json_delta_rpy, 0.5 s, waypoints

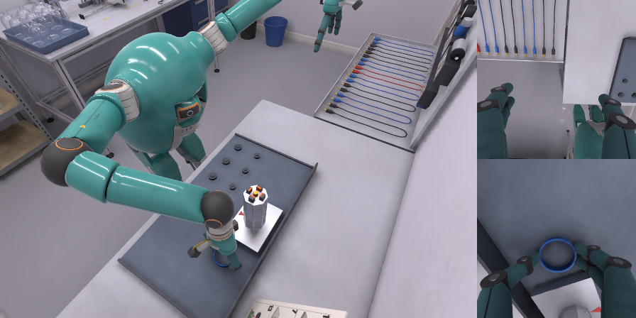R 553 -366 25, 1 0 -100, -94 33 -1, 51, tips 0 -34 145, 12 34 146, -12 35 147. L 485 348 301, 0 0 -100, 0 -100 0, 126, tips 0 75 145, 12 -74 147, -12 -74 147. Base. Camera 748 -564 728, -38 54 -76, 83 55 -2

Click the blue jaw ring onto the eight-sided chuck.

{"right": {"position": {"x": 0.9, "y": 1.3, "z": 83.1}, "rotation": {"roll": 0.0, "pitch": -0.1, "yaw": 0.0}, "grip": 0.29, "thumb": {"thumb_x": 0.0, "thumb_y": 10.9, "thumb_z": -2.1}, "index": {"index_x": 0.0, "index_y": -8.8, "index_z": -1.2}, "middle": {"middle_x": 0.0, "middle_y": -9.7, "middle_z": -1.2}}, "left": {"position": {"x": 0.2, "y": -0.1, "z": 0.0}}, "base": {"forward": -0.1, "left": -0.1, "turn_left": 0.0}}
